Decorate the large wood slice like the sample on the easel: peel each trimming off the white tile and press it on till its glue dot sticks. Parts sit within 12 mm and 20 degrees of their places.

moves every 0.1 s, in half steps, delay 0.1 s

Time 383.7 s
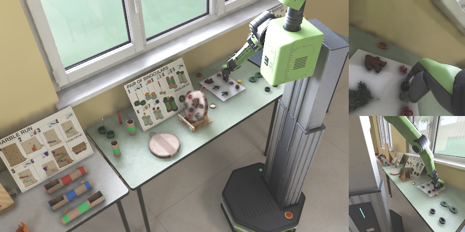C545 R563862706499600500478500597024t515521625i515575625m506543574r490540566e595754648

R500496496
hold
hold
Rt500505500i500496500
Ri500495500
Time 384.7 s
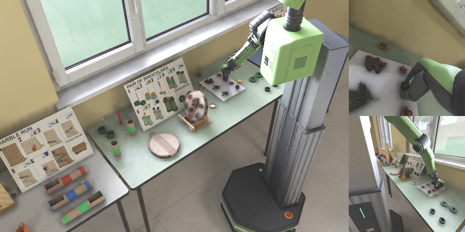C545 R563862705499600500477500597014t515527625i515567626m506543574r490540566e596754649

Rt500504499i500497499
Rt501510498i501495498m500500498r500500498
Rt501515497i501492497m500500497r500500497
R500500500i501490497m500500497r500500497
Rt501511497m500500497r500500497
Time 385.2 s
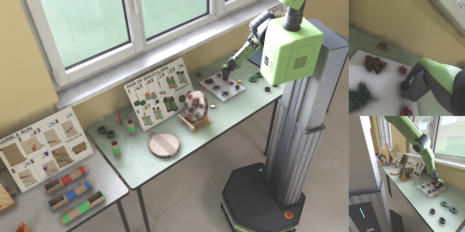C545 R563862705499600500477500597011t515528624i516565625m506544572r490541564e596754649

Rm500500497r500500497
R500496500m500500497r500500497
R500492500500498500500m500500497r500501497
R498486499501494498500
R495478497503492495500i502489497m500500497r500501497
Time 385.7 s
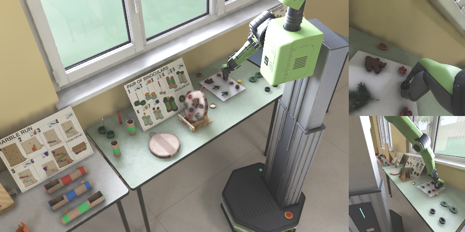C545 R562861706499600500477500597011t515529624i515565625m506544568r490541559e596753650

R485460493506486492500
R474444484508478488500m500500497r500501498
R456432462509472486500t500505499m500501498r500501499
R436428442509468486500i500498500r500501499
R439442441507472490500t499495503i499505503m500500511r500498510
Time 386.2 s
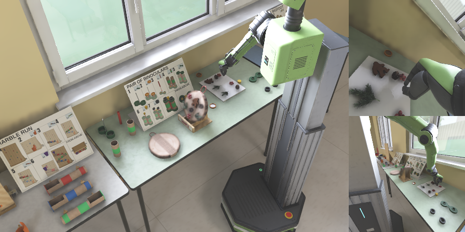C545 R557849702507600506462497592000t516539621i517555622m506544564r490542556e599740658

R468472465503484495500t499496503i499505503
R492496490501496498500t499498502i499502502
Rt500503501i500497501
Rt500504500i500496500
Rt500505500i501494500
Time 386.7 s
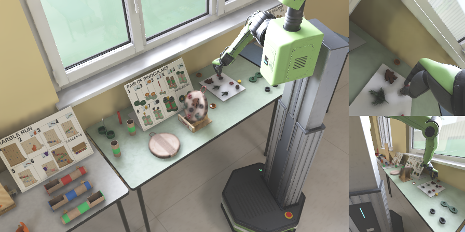C545 R549842695512599511450496587000t515537624i516558626m506544574r490540566e597733663

Rt500505500i501494500
Rt500501500i500497500
R513502495499506502500t500497500i500501500
R529504489498516504500t500489500i499511500
R548506482497528507500t500482500i499519500
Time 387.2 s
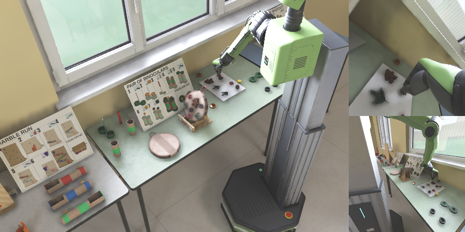C545 R550842694511599510452497587000t515539625i516553626m506544575r490540566e597733663

R566508477496536509500t500483500i498521500
R579510473497542512500i499512499
R588510466497548512500
R587508465497546512500
R580508466497542512500
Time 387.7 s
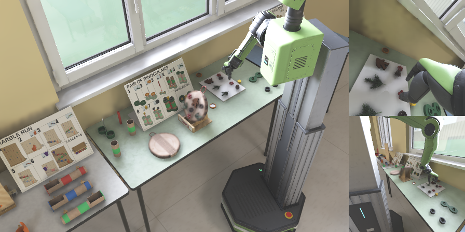C545 R567844688505600504484497599023t515520625i515573626m506544575r490540566e606733661

R565506473498534510500
R549504479498526508500
R530502487500516504500
R512502492
hold
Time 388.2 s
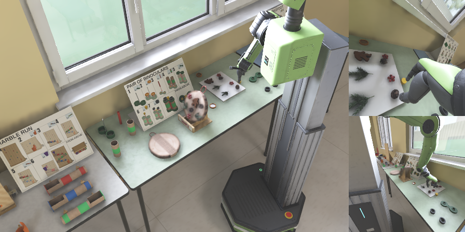C545 R581845682497600502512498599024t515520625i515573625m506544575r490540566e614733658

hold
R496518498498500499500
R493534497498502499500
R493548497498504499500
R492554498499506497500
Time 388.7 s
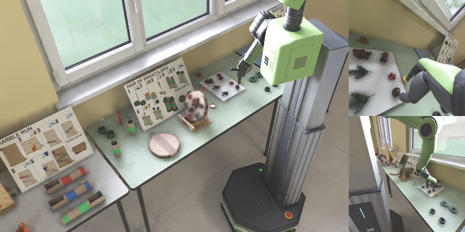C545 R581849681498600501514499599024t515520625i515573625m506544575r490540566e614737655

R494550499499506497500
R496540498498504499500
R500528500498504499500
R500518500
R498508499
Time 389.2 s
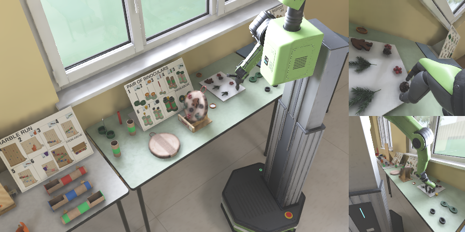C545 R580861681499600500518500598024t515520625i515573625m506544575r490540566e612749648

hold
hold
hold
Rt500507500i500495500
hold
Rt500507500i500495500
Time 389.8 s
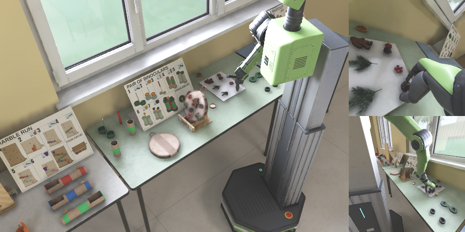C545 R580862681499600500518500598022t515521625i515572625m506544575r490540566e612750647

Rt500505500i500495500
Rt500505500i500495500
Rt500505500i500499500
Rt500503499i500496499m500500499
Rt501507498i501492498m500500497r500500498
Rt501511496i502487496r500500497
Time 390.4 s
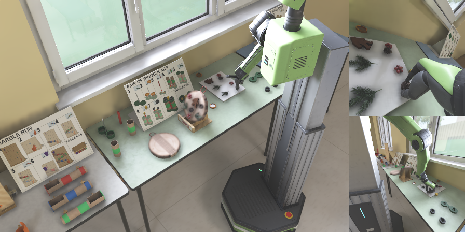C545 R580862681499600500518500598012t515529625i515567626m507544574r490540566e612750647

Rt501511497i502489497m500500497
Rm500500497r500500497
Rt499494503i498506503m500500503r500500503
Rt499496503i499505503
Rt499498502i499503502
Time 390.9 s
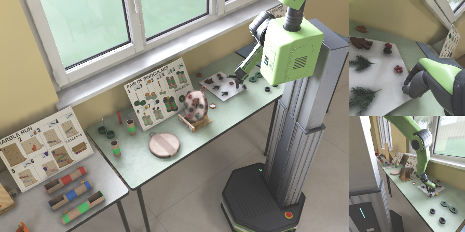C545 R580862681499600500518500598000t516539622i517556623m507544571r490540563e612750647

Rt500504500i500497500r500500501
Rt500506500i500496500
Ri500496500
Rt500501500i500500501
R504484500501494498500t500486500i499511500
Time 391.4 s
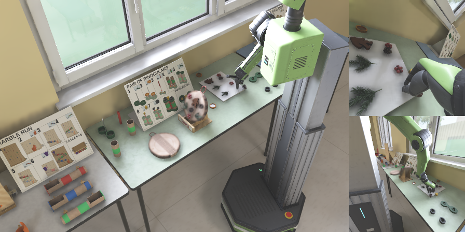C545 R580862681499600500518500598000t515541625i516556625m507544574r490540566e612750647

R509462500500486496500t500479500i499518500
R512444508499476493500
R506434516497466492500
R491444533493456490500
R473462554491450491500
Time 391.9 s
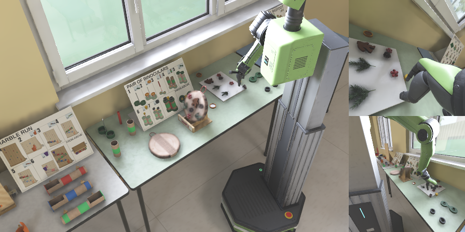C545 R582851682504600499502501600023t515521625i515573626m507544574r490540566e614738655

R460478572489450495500
R451486581487450500500
R445482580486450502500
R441472576488448503500
R439460569488448503500
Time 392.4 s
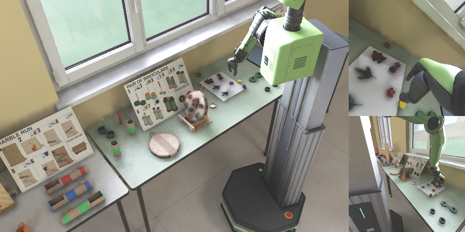C545 R573845698509599493462510592024t515520624i515574626m507544574r490540566e604727664

R439446560490448502500
R442440548491450500500
R448440536494456499500
R460448525495466497500
R470458517496474498500
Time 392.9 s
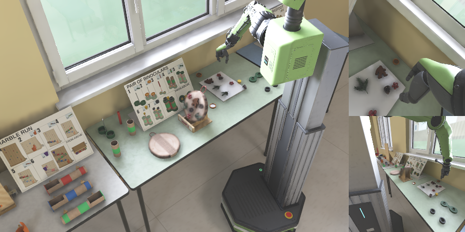C545 R557830714513598488423518561024t515520624i515574626m507544574r490540566e591721668

R482474509498484499500
hold
R500498500
R503500499500500500500
hold
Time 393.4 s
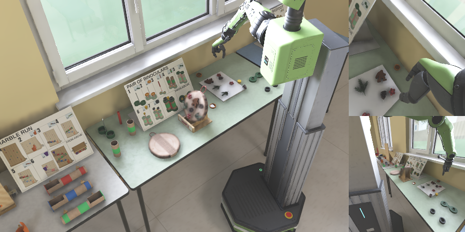C545 R553824717516598488416520550024t515520624i515574626m507544574r490540566e587718669

R500506500
R500518500e500518500
R500534500e500534500
R500548500e503548499
R498558499e506556496
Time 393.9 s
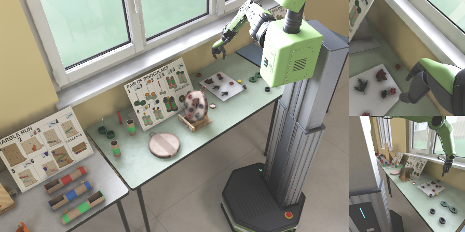C545 R553828717516598488415520550024t515520624i515574626m507544574r490540566e587722669

R499556502e505554498
R499552502e503550499
R499548502e500546500
R497544501e497542501
R497532501e492534503
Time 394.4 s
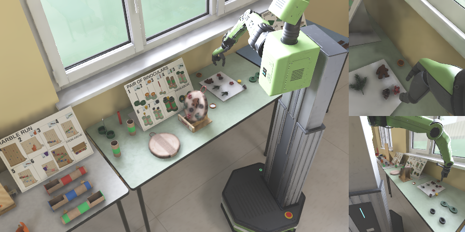C545 R553842717515598489415519550024t515520624i515574626m507544574r490540566e588735669

R499516502
hold
hold
hold
hold
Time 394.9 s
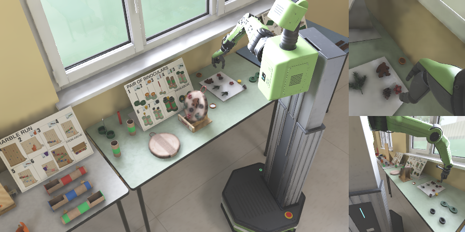C545 R553846717516598488415520550024t515520624i515574626m507544574r490540566e587740669

R497518497505502504500
R496534494509506509500
R499548493513508510500
R499554493513508510500
R500552496512508508500
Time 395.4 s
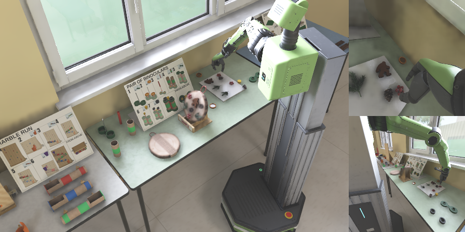C545 R552852716511599494416513553024t515520624i515574626m507544574r490540566e590746667

R499542497510506507500
R500530500506504505500
R500520500
hold
hold
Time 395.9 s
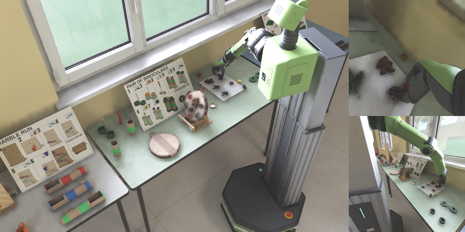C545 R552862716505600500419504558024t515520624i515574626m507544574r490540566e593758661

hold
Rt500505500i500496500
R501502498t500506500i500495500
Rt500506500i500495500
Rt500505500i500494500
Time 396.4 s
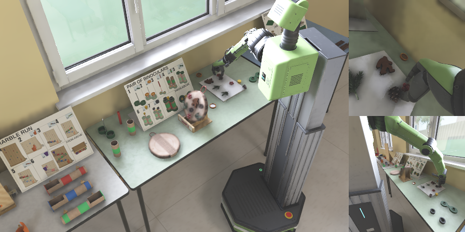C545 R552862716504600501419503558018t515525625i515572626m507544574r490540566e593759661

Rt500502500i500494500
Rt500499500i501493500
Ri501493500
Ri501492500
Ri501492499
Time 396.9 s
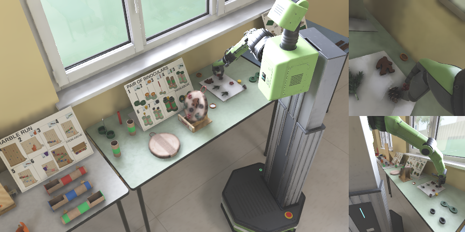C545 R551862716504600501419503558015t515525625i515566626m507544574r490540566e593759661

Ri501491499
Rt500502500i501496499
Rt500507499i501492498m500500499r500500499
Rt501512497i502488496m500500497r500500497
Rt501513496i502486495
Rt501512497m500500497r500500497
Rm500500497r500500497
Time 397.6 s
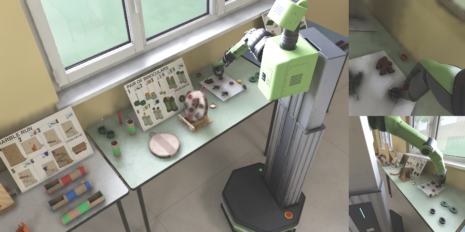C545 R551862716504600501419503558011t515527624i515561626m507544572r490540564e593759661

Rm500500497
Ri502487496m500500497r500500497
hold
R503500499m500500497r500501497
R501494498499500497500
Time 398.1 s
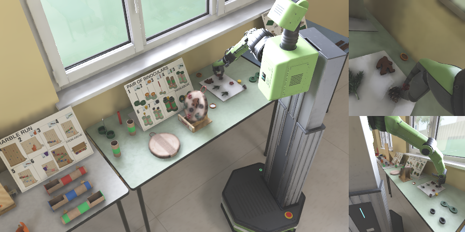C545 R552862716504600501419503558011t515526624i515560626m507544568r490541560e593759661

R496480500501496494500m500500497r500501498
R485464504502490490500t500508498i501491497m500500497r500501498
R466446502508484484500t500507499i501492498r500501499
R444438492512482479500t500506499i501494498m499500500r500501501
R420450463518482480500m500500502r500500502
